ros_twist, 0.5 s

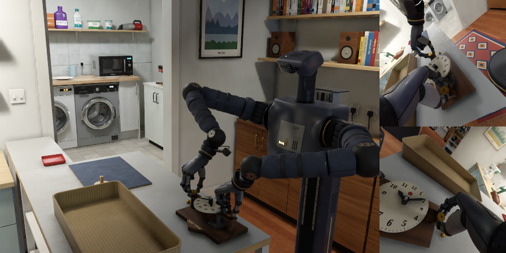R 519 -106 91, 0 0 -100, 100 -10 0, 18, tips 15 30 124, 24 63 126, 6 62 125, -10 40 60, -21 40 54. L 509 101 92, 0 1 -100, -1 100 1, 18, tips 15 -31 124, 24 -63 125, 6 -64 125, -10 -40 59, -21 -40 54. Base. Camera 1219 915 666, -54 -81 -25, -83 55 1

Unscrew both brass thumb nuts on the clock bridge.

right_twist: {linear: {x: -0.001, y: 0.000, z: 0.001}, angular: {x: 0.00, y: 0.01, z: 1.25}}
right_gripper: {position: 0.003}
right_thumb: {thumb_x: 0.000, thumb_y: 0.000, thumb_z: 0.000}
right_index: {index_x: 0.000, index_y: 0.000, index_z: 0.000}
right_middle: {middle_x: 0.000, middle_y: 0.000, middle_z: 0.000}
right_ring: {ring_x: 0.000, ring_y: 0.002, ring_z: -0.004}
right_little: {little_x: -0.001, little_y: 0.001, little_z: -0.002}
left_twist: {linear: {x: -0.001, y: -0.001, z: 0.000}, angular: {x: -0.01, y: 0.01, z: 1.23}}
left_gripper: {position: 0.003}
left_thumb: {thumb_x: 0.000, thumb_y: 0.000, thumb_z: 0.000}
left_index: {index_x: 0.000, index_y: 0.000, index_z: 0.000}
left_middle: {middle_x: 0.000, middle_y: 0.000, middle_z: 0.000}
left_ring: {ring_x: -0.001, ring_y: -0.003, ring_z: -0.005}
left_little: {little_x: -0.001, little_y: -0.002, little_z: -0.003}
cmd_vel: {linear: {x: 0.000, y: 0.000}, angular: {z: 0.000}}
